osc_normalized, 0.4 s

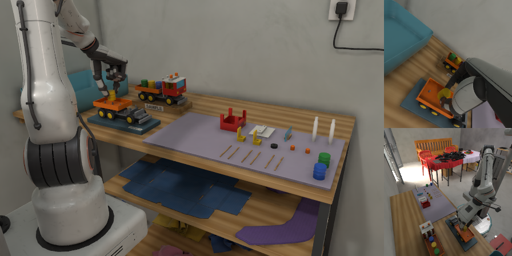R 528 357 129, 2 0 -100, 100 4 2, 12, tips 21 44 176, 21 91 178, 10 63 89, -14 60 80, -31 59 73. Base. Camera -258 -545 465, 76 51 -40, 55 -84 -3

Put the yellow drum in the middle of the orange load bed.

[-0.005, 0.002, -0.018, -0.013, 0.008, 0.000, 1.00, 0.000, 0.000, 0.000, 0.000, 0.000, 0.000, 0.000, 0.000, 0.000, 0.000, 0.000, 0.000, 0.000, 0.000, 0.000, 0.000, 0.000, 0.000]
